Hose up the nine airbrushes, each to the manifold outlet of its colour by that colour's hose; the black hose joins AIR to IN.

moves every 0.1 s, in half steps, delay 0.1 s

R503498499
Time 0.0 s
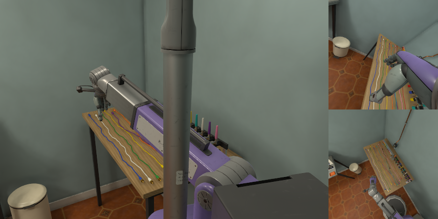C521 R431613528500600500476500597093t515490622i521603619m504605623r487605619l472601598e458571485

R503492499
R503478499e498480499
R503462499e500464500
R503454499e500456500
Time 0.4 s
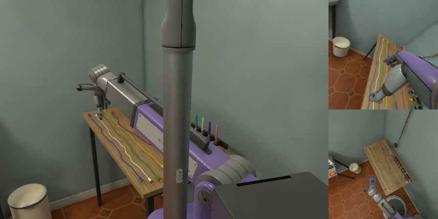C521 R431611528501600500476500597093t515490622i521603619m504605623r487605619l472601598e458569485

R503458499e498460499
R503468499e498470499
hold
hold
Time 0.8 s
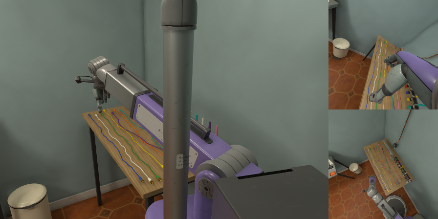C521 R431603528501600500476500597093t515490622i521603619m504605623r487605619l472601598e458561485

hold
hold
hold
B500501499
B500505496
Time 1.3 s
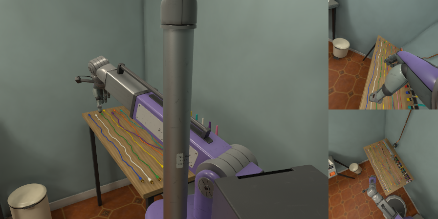C521 R431604528501600500476500597093t515490622i521603619m504605623r487605619l472601598e458561485

B500512492
B500519486
B500526481
B500533476
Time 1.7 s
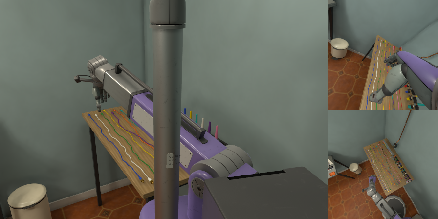C521 R430603531501600500479500598093t515490622i521603619m504605623r487605619l472601598e456561487

B500540471
B501545467
B501551463
B501555460
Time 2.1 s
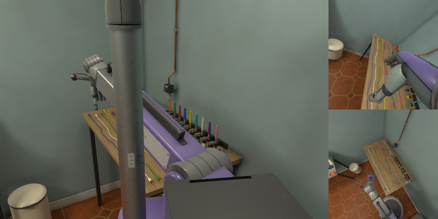C521 R426603537501600500489500599093t515490622i521603619m504605623r487605619l472601598e449561491

B501559457
B502563454
B502567451
B502568450
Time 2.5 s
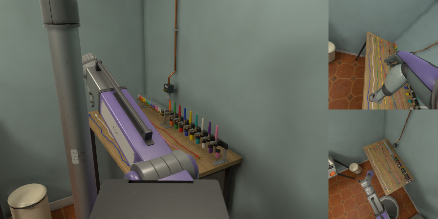C521 R421603548501600500502500600093t515490622i521603619m504605623r487605619l472601598e438561498

B502569449
B503571448
B503571449
B502571449
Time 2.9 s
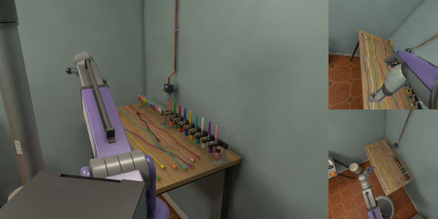C521 R418603561501600500517500598093t515490622i521603619m504605623r487605619l472601598e427561509

B502569449
B502567451
B502564454
B501560456
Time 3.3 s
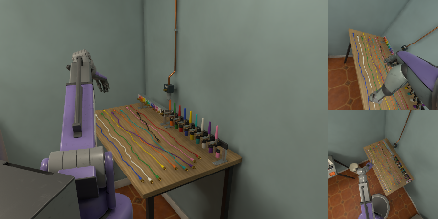C521 R416604574501600500532500595093t515490622i521603619m504605623r487605619l472601598e418561521

B501557458
B501552462
B501547466
B501541470
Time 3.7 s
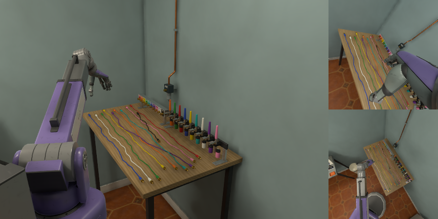C521 R417604584501600500543500590093t515490622i521603619m504605623r487605619l472601598e411561532

B501535474
B500528479
B500521484
B500515489
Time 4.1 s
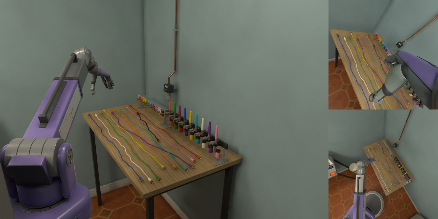C521 R418604590501600500550500587093t515490622i521603619m504605623r487605619l472601598e408561540

hold
B501503498
B504506497
B507512494
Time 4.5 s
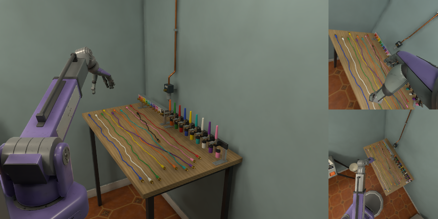C521 R419603591500600500551500586093t515490622i521603619m504605623r487605619l472601598e408561542

B512518491
B516524488
B519529485
B522534483
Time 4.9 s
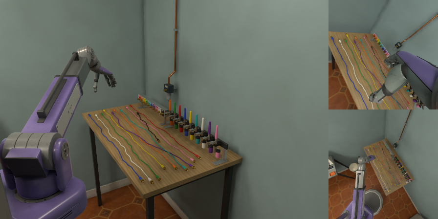C521 R419603601501600500554500584093t515490622i521603619m504605623r487605619l472601598e407561550

B526539481
B529543478
B532547475
B534550474
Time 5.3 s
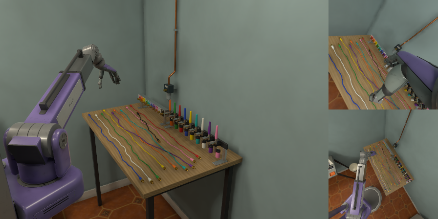C521 R423603618501600500559500581093t515490622i521603619m504605623r487605619l472601598e407561567

B536553473
B538556471
B540558470
B540559470
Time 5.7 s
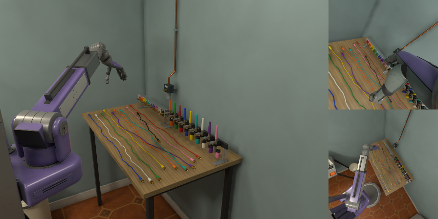C521 R429603642500600500566500575093t515490622i521603619m504605623r487605619l472601598e409561592

B541560469
B540559469
B540558470
B540558470
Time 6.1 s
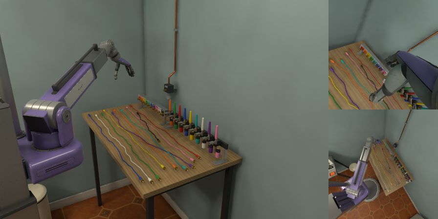C521 R439604667500600500572500569093t515490622i521603619m504605623r487605619l472601598e414561619

B539557471
B537554472
B534551474
B532548475
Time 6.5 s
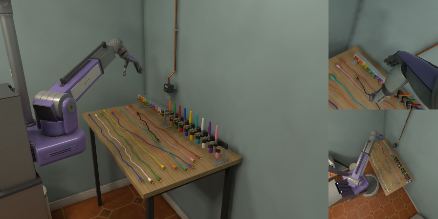C521 R449603690500600499578500562093t515490622i521603619m504605623r487605619l472601598e421561644

B529544478
B527540480
B524536481
B520530484
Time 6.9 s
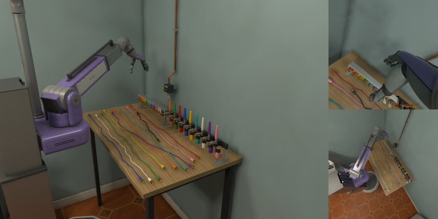C521 R459604707500600499582500557093t515490622i521603619m504605623r487605619l472601598e428561664

B517525487
B513520490
B509514493
B505508496
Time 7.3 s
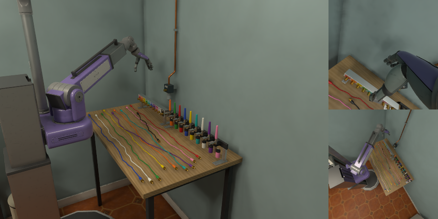C521 R465604716500600499584500554093t515490622i521603619m504605623r487605619l472601598e433561675

hold
hold
hold
hold
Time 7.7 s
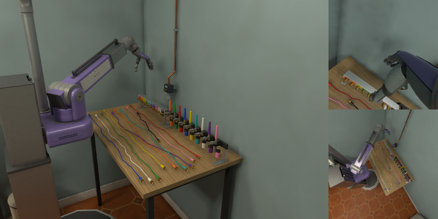C521 R466603717500600500584500553093t515490622i521603619m504605623r487605619l472601598e434561677

hold
Ri499500500m500497500
Ri498500500m500484501r500487503l500496502
Ri496500500m500453490r500461499l501477507
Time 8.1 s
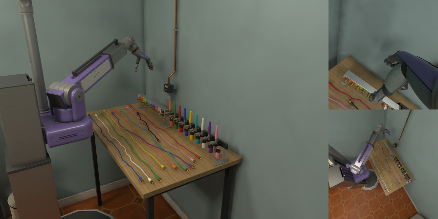C521 R466604717500600499584500554093t515490622i521603619m504603623r487605620l472601598e434561677

Ri495500500m501443474r502436478l506450499
Rm503452465r503444462l509442479
Rm502476473r503467462l508456468
Rr501488477l505480475
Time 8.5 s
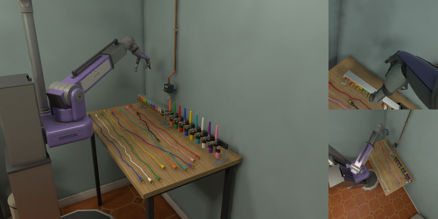C521 R465604717500600499584500554067t515490622i516603619m506541596r490538595l478544592e434561677

Rm500497495r501497491l502495490
R500500496t500501500i500499500r501499496l502498494
R494514489t500505500i500496501
R486536480t500508500i500493502l502499496
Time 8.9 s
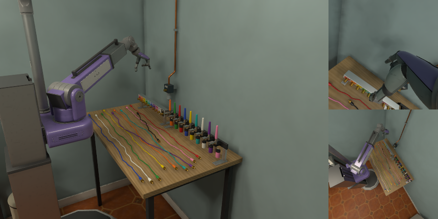C521 R465604717500600499584500554064t515491622i515602619m506536587r491532579l481533573e434561677

R475568469500506500500t500510500i500491503
R466592459500512500500t500510499i500491502
R460610453501518503500t500510494i500490495
R460618448501522503500t500511488i500489489
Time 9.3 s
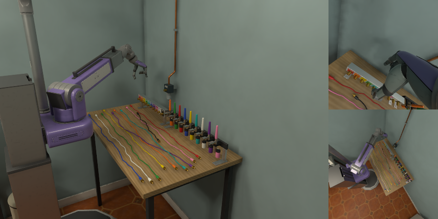C521 R460619710500600500587500549046t515503621i516592622m506536587r492532579l482532571e429572672

R462624449501524503500t500509487i500489484
R464624454501524503500t501510490i501490488
R471630459501526503500t501510493i501490494
R479632464499524504500t501510495i501490498
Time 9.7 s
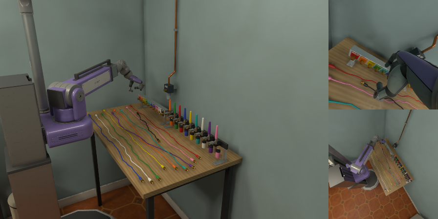C521 R453645701498600501594501534026t516516608i516578606m506536587r492532579l482532571e420593665

R490626477499520504500t501510497i501490499
R501618487498516506500t501506499i501495500
R508596497499510504500i501495500
R510568502
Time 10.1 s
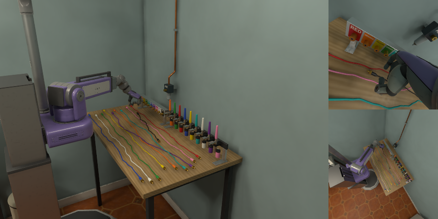C521 R451671697496600500598504521011t517526604i518568605m506536587r492532579l482532571e417614664

R507536503t500501500
Rt500502500
Rt500500499i500499499
Rt500504498i500494497m500500498r500499497l501500498
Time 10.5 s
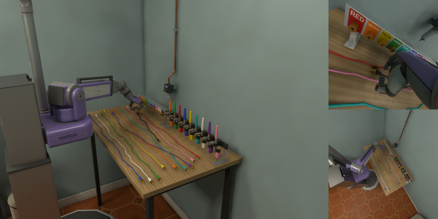C521 R452678698496600500598504520007t517528604i518565605m506536587r492532579l482532571e419622665

Rt500501500i499500500m500501500r500500499l501500500
Rt500501501i500502501l500500501
Rt500500501m500500501
R500496496i500501500
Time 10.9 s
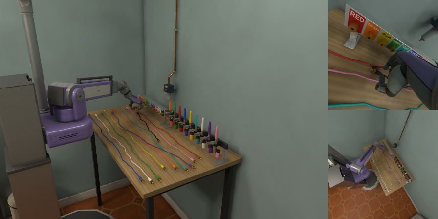C521 R452678698496600500598504520006t517530604i518565605m506537586r492532578l482532570e419622665

hold
hold
hold
R506514502500484500500
R509528505498470499500
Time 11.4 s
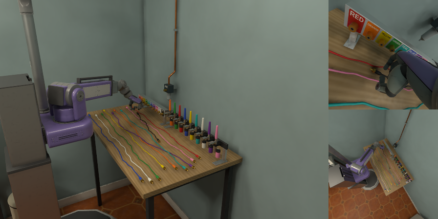C521 R452677697496600500598504520005t517530604i518565605m506536587r492532578l481532571e419622665

R512534507498474499500
R511530504499490502500
R508524501
R504518500
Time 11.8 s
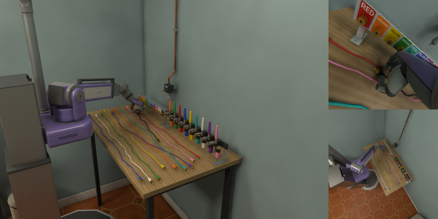C521 R454684699495600498594505534005t517530604i518565605m506536587r492532578l481532571e422627664

R501512498
hold
R499504497
hold
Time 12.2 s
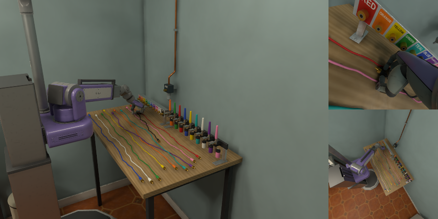C521 R455686699495600499594505534005t517530604i518565604m506536587r492532578l481532571e423629664

Ri499501502
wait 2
Rt500503500i500498501
R498504499t500505500i500496500
R497504501
R497506501i500501501
R497506501t500502500
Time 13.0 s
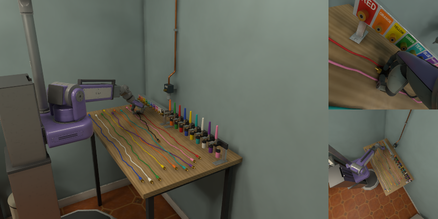C521 R455686699496600499594505534001t517534604i518563604m506536586r492532578l481532571e423629665

R497506501t500502500
Rt500502500
Rt501503500
hold
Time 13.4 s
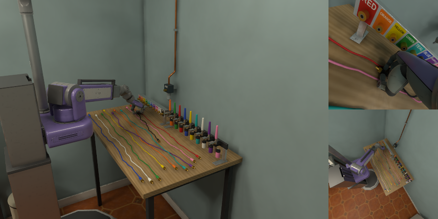C521 R455686699496600499594505534000t517536604i518564604m506536586r492532578l481532571e422629665

Rt500503500
hold
hold
hold
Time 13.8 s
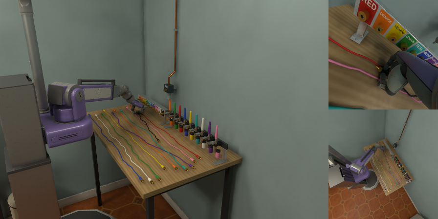C521 R455686699496600499594505534000t517538604i518564604m506536586r492532578l481532571e422629665

hold
Rt501501497i501496499l501500500
Rt502512491i503486493m500499497r500499496l501500497
Rt503520484i505478486m500498496l502499496
Rt504522483i505478484m500498496r500499496
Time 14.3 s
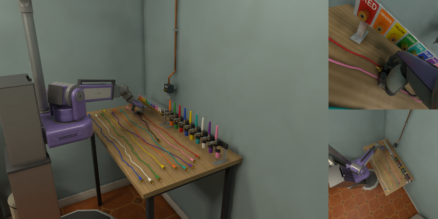C521 R455687700495600499594505534000t518540602i520561602m506535585r492531576l482532569e422629665

Rt504523482m501498496r500499496l502500496
Ri505480486m501498496r500499496l502500496
Rt504523481m500499496r500499496l501499496
R498494499t504523481m500499496r500499496l501499496
